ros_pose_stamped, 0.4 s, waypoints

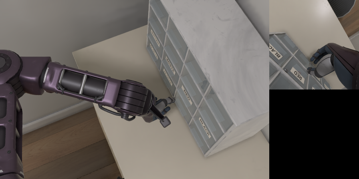R 238 -552 926, 16 -87 -47, -8 47 -88, 18, tips 13 24 104, 18 54 105, 3 55 105, -10 55 102, -23 57 92. Camera 3 -353 1689, 37 -16 -91, -40 -92 0
pose: {position: {x: 0.2382, y: -0.5521, z: 0.9258}, orientation: {x: -0.077, y: 0.855, z: -0.511, w: 0.047}}
gripper: {position: 0.0184}
thumb: {thumb_x: 0.0126, thumb_y: 0.0236, thumb_z: 0.1041}
index: {index_x: 0.0177, index_y: 0.0545, index_z: 0.1055}
middle: {middle_x: 0.0034, middle_y: 0.0547, middle_z: 0.1055}
ring: {ring_x: -0.0105, ring_y: 0.0551, ring_z: 0.1024}
little: {little_x: -0.0229, little_y: 0.0574, little_z: 0.0920}

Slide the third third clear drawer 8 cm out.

pose: {position: {x: 0.2413, y: -0.5921, z: 0.9171}, orientation: {x: -0.068, y: 0.765, z: -0.638, w: 0.057}}
gripper: {position: 0.0187}
thumb: {thumb_x: 0.0128, thumb_y: 0.0236, thumb_z: 0.1042}
index: {index_x: 0.0176, index_y: 0.0547, index_z: 0.1055}
middle: {middle_x: 0.0034, middle_y: 0.0548, middle_z: 0.1055}
ring: {ring_x: -0.0105, ring_y: 0.0548, ring_z: 0.1024}
little: {little_x: -0.0228, little_y: 0.0573, little_z: 0.0920}
